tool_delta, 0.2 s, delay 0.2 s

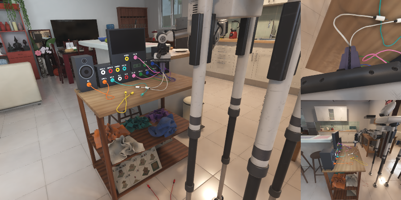R 75 277 1183, 2 99 17, -99 0 12, 3. Base. Camera 1209, -2 39 92, 100 5 0

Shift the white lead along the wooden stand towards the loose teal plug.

R512449570500492500501 B500500500
